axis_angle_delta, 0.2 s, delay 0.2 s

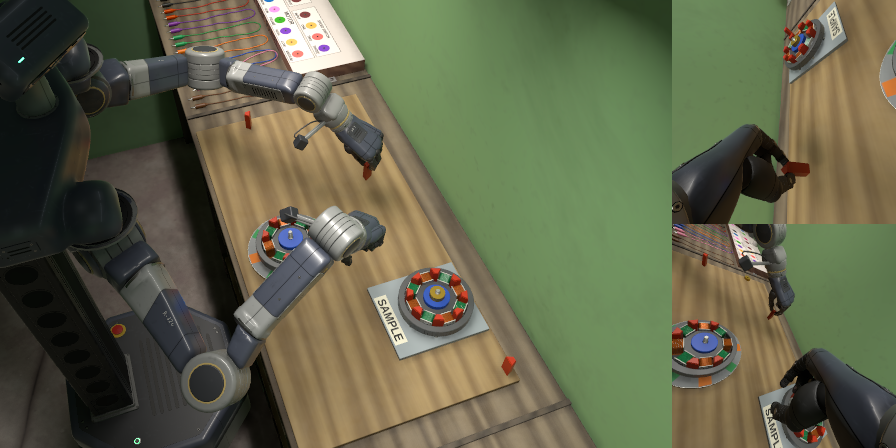R 503 -279 998, 0 1 -100, 71 71 0, 12, tips 15 28 124, 15 67 125, 7 43 74, -10 40 66, -21 39 60. L 655 12 904, 29 19 -94, -54 84 0, 1, tips 15 -35 124, 16 -59 125, 7 -44 66, -10 -41 58, -22 -41 52. Base. Camera 221 -947 2011, 21 58 -79, 94 -34 0

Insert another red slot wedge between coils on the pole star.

right position: 0.0 0.0 0.0; gripper: 1.2; thumb: 0.0 0.0 0.0; index: 0.0 0.0 0.0; middle: 0.0 0.0 0.0; ring: 0.0 0.0 0.0; little: 0.0 0.0 -0.1
left position: -8.9 -7.1 1.7; rotation: -0.02 0.00 1.00 19.5; gripper: 0.0; thumb: 0.1 -1.2 -0.4; index: 0.2 1.2 -0.4; middle: 0.0 -0.1 -0.3; ring: 0.0 -0.1 -0.2; little: 0.0 0.0 -0.2
base: 0.0 0.0 0.0
